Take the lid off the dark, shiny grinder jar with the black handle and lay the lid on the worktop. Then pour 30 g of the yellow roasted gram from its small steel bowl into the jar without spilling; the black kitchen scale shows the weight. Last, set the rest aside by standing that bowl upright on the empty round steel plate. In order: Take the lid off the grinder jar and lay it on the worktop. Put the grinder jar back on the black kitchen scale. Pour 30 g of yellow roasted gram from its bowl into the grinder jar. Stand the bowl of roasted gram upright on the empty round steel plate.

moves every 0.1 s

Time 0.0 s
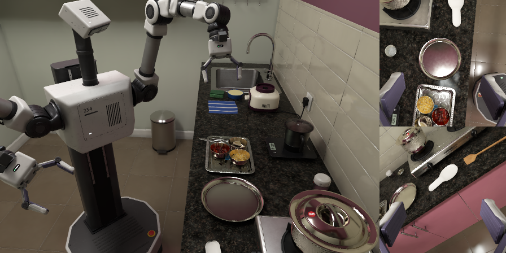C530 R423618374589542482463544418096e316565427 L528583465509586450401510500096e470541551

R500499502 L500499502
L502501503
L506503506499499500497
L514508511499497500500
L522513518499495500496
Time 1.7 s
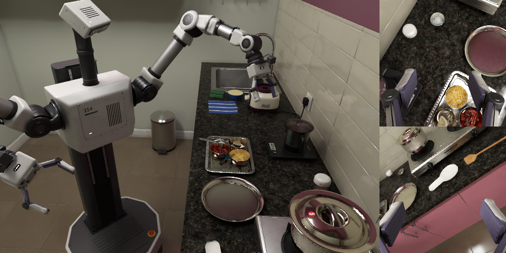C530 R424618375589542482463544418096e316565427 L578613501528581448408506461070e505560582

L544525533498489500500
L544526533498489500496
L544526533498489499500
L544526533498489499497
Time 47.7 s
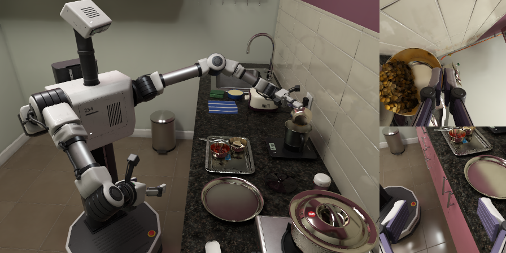C530 R470646411534548581593494465090e405585421 L624639532536496407460409488003e532610597

hold
hold
L498498502
L501498509499500500500
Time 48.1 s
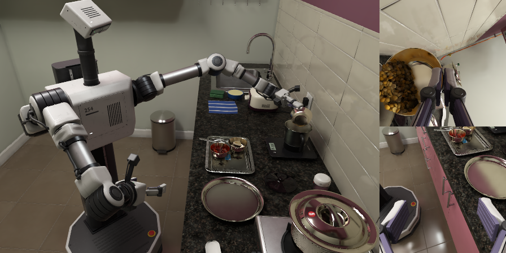C530 R470646411534548581593494465090e405585421 L624639533536496407460409488003e532610597

L502498514498500500500
L497498499497500501500
L491498482497500501500
L495497493497500501500
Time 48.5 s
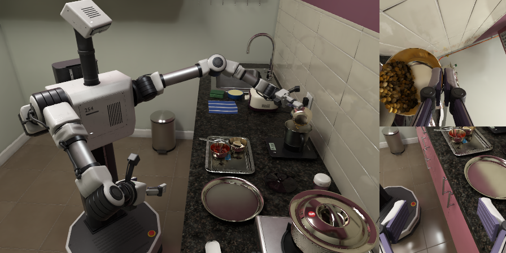C530 R470646411534548581593494465090e405585421 L625639533536494407461408491003e532611596

L502497516497500501500
L500498510
L493499488
L492498485
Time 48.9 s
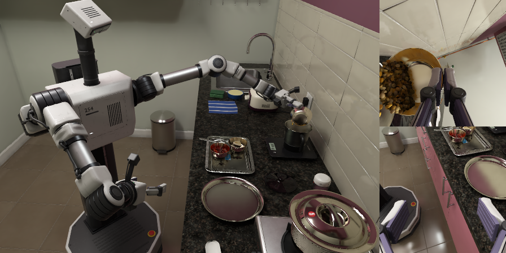C530 R470646412534548581593494465090e405585421 L625639533537491407462408494003e533611595

L497497501
L501497511
hold
hold
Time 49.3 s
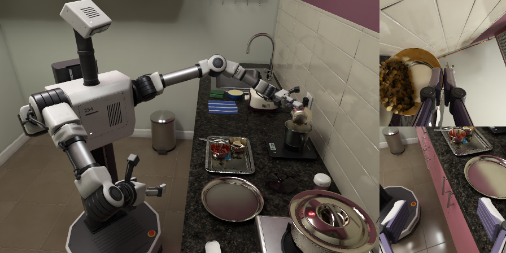C530 R470646411534548581593494465090e405585421 L625639534536492407462408493003e533612596

hold
hold
hold
hold
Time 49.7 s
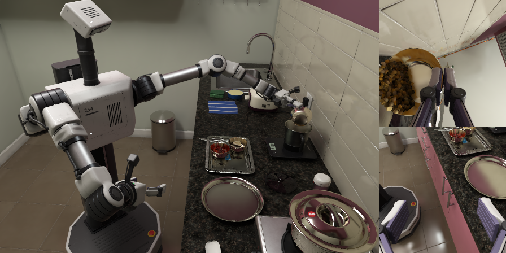C530 R470646411534548581593494465090e405585421 L625639534537492407462408493003e533612596

L500498510
L502498514499500500500
L497498499
L491498480
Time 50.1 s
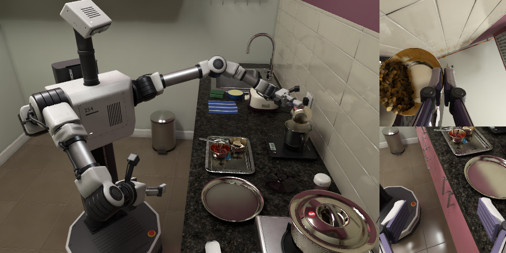C530 R470646411534548581593494465090e405585421 L626639537536491407462408494003e533613596

L495498492499500500500
L502498515499500500500
L500498509
L492498487
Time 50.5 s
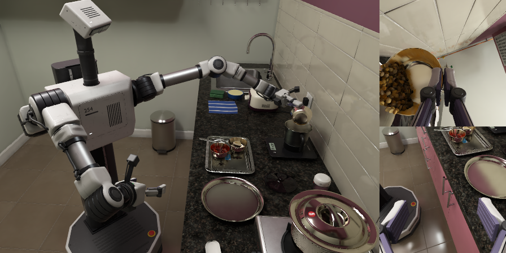C530 R470646411534548581593494465090e405585421 L626639536536490407463407495003e533613595

L492497484
L497497501500500500500
L501498511
L500499508
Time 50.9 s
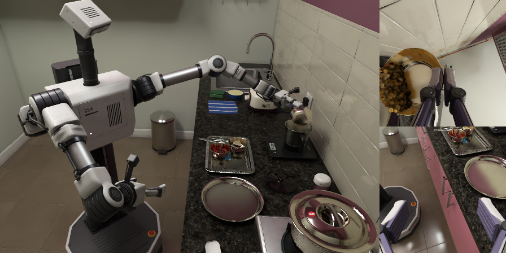C530 R470646411534548581593494465090e405585421 L625639534537490407463407495003e533612595

hold
hold
hold
hold
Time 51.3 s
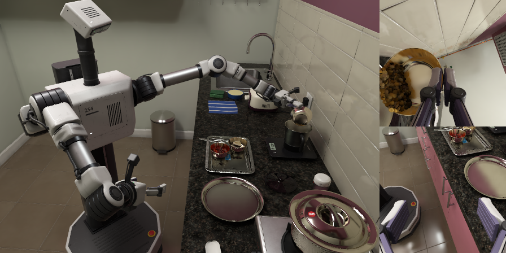C530 R470646411534548581593494465090e405585421 L625639534537490407463407495003e533612595

L497498499501500500500
L497498498503500499500
L495498494507500498500
L494498491511500496500
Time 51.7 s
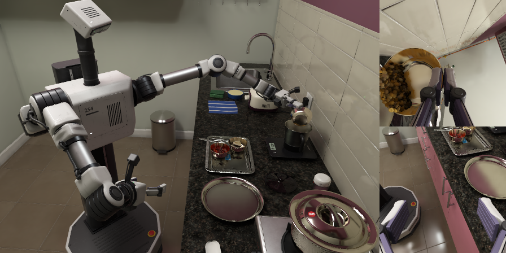C530 R470646411534548581593494465090e405585421 L625639533537493407462408492003e533611596

L493498488515500495500
L492498487517500494500
L492498486519500494500
L492498486519500494500
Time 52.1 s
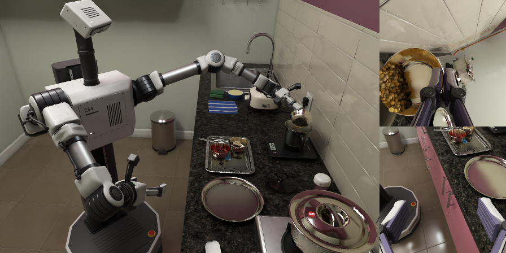C530 R470646411534548581593494465090e405585421 L623639528537511408455415472003e530606598

L492498487519500493500
L492498487519501493500
L492499487518501493500
L492499485518502493500
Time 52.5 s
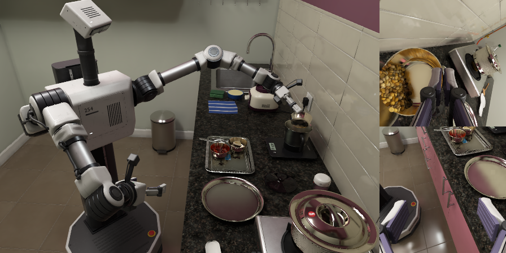C530 R470646411534548581593494465090e405585421 L621639523538530413448429453003e529600597

L489498482517503492500
L485498478516506491500
L481498474514508491500
L479500471513511491500
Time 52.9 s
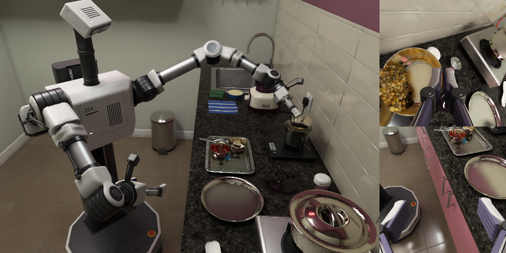C530 R470646411534548581593494465090e405585421 L617639515537544418437447443003e528593592

L476504470512512491500
L476508471511512491500
L475512473511512491500
L475516475511513490500
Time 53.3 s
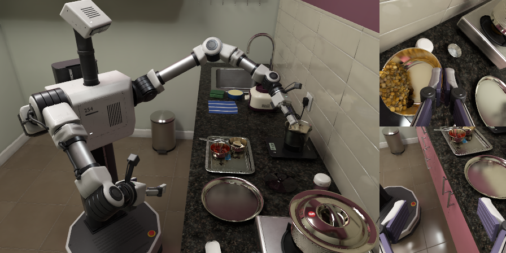C530 R470646411534548581593494465090e405585421 L608643503530553421423464447003e527588584

L473520476511513490500
L472523477511513490500
L471526478511513490500
L469526479510513490500
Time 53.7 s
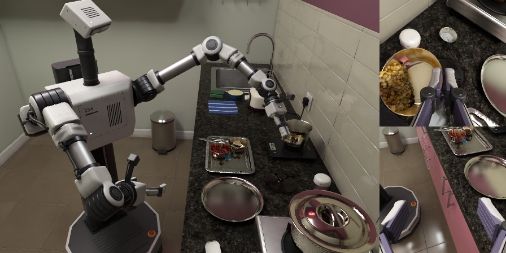C530 R470646411534548581593494465090e405585421 L599652494524561425411482457003e527585577

L467526479510514490500
L464525478509514490500
L462521476509515491500
L459518474508515492500
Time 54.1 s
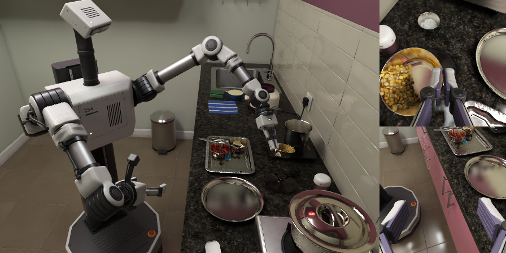C530 R470646411534548581593494465090e405585421 L586662485519567428404499473003e526582569

L456515472507516492500
L453512471506516493500
L451508470505516494500
L449506470504516495500
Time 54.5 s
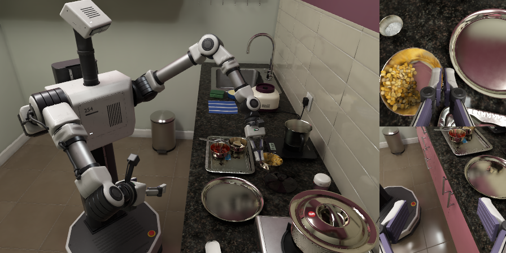C530 R470646411534548581593494465090e405585421 L569668473512572432401510494003e522577556

L448505470503516496500
L448505471503516497500
L448505472502515498500
L448506474501514498500
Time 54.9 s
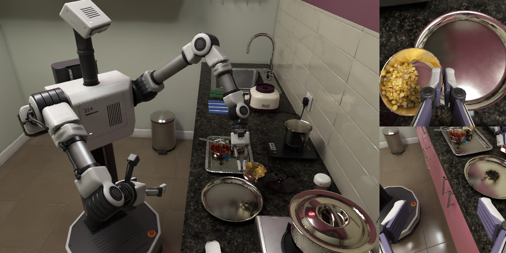C530 R470646411534548581593494465090e405585421 L549671462501575434402515515003e515572541

L452509478500513498500
L458514482500511499500
L468517487499509499500
L478517492499506500500
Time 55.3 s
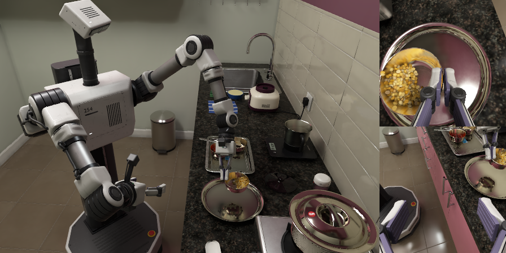C530 R470646411534548581593494465090e405585421 L533676455493576435406517530003e508571528

L488513496
L495509499
L498504500
hold
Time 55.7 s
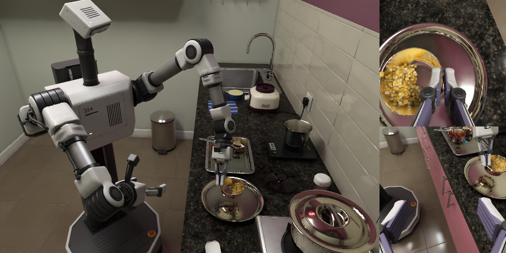C530 R470646411534548581593494465090e405585421 L531681453491575435407517532003e508574524

L499499501500500499500
L499499501
hold
hold
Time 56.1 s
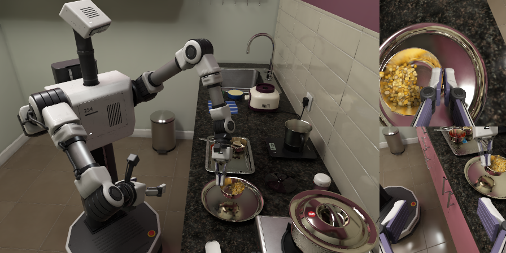C530 R470646411534548581593494465090e405585421 L531681453492575435407517532003e508574524

hold
hold
L500500501
hold
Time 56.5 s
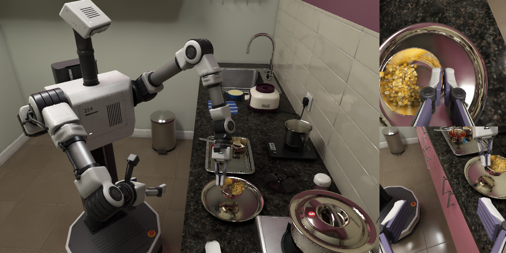C530 R470646411534548581593494465090e405585421 L531681453492575435407517532003e508574524

hold
hold
L499501500
L499504500
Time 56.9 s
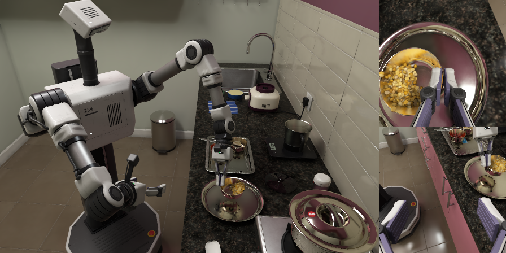C530 R470646411534548581593494465090e405585421 L531681453492575435407517532003e508574524

L499509501
L499511501
L499512501
L499511501
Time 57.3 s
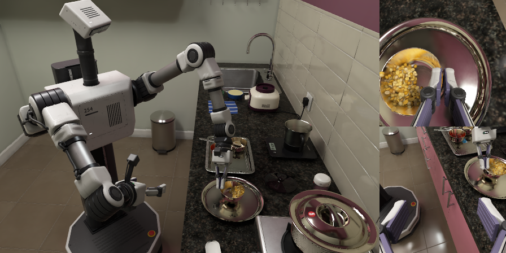C530 R470646411534548581593494465090e405585421 L531685453492575435407517532003e510577523

L498508501
L498505501
hold
hold
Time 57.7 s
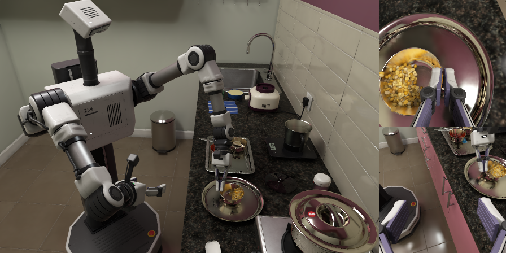C530 R470646411534548581593494465090e405585421 L531688453492575435407517532003e511579522

hold
L499499500500500500522
hold
hold
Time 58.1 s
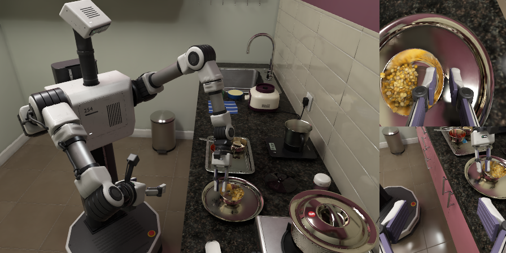C530 R470646411534548581593494465090e405585421 L531688453491575435407517532028e511579521

hold
L499498501
L499495501
L499489502500500500508
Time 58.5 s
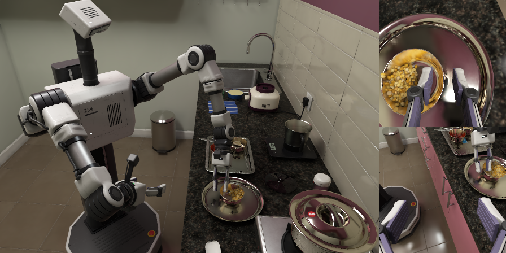C530 R470646411534548581593494465090e405585421 L531687453492575435407517532028e510579522

L499479503
L500468505500500500528
L501456508
L502450512500500500535
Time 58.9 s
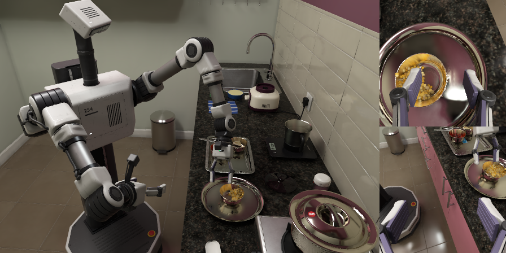C530 R470646411534548581593494465090e405585421 L532677455492575435407517532059e508571528

L503451514
L504458514500500500520
L503470510
L502480507
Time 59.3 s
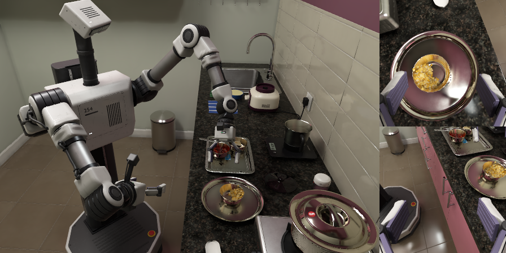C530 R470646411534548581593494465090e405585421 L533660460492575435407517532090e505562540

L500490503
hold
hold
hold
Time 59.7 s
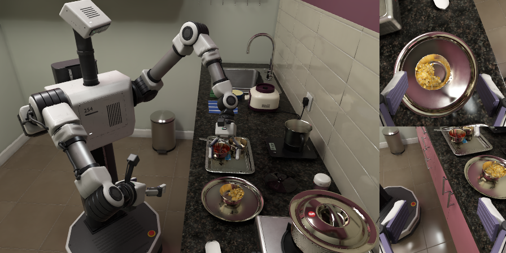C530 R470646411534548581593494465090e405585421 L533658461492575435407517532090e504561542

hold
hold
hold
hold
